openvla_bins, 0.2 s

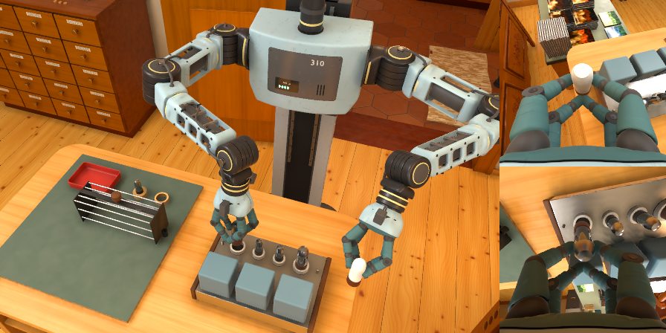R -41 155 1011, -7 81 58, 88 32 -34, 18, tips 18 -16 129, 19 19 130, -19 4 129, -19 -4 129. L 225 204 887, -42 90 6, -82 -41 40, 19, tips 19 17 130, 19 -18 130, -19 -4 130, -19 4 130. Base. Camera 976, 0 -69 -72

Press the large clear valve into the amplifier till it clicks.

128 133 134 128 129 127 8 128 128 128 128 128 128 128 128 128 128 128 128 128 128 128 128 128 128 10 128 128 128 128 128 128 128 128 128 128 128 128 128 128 128
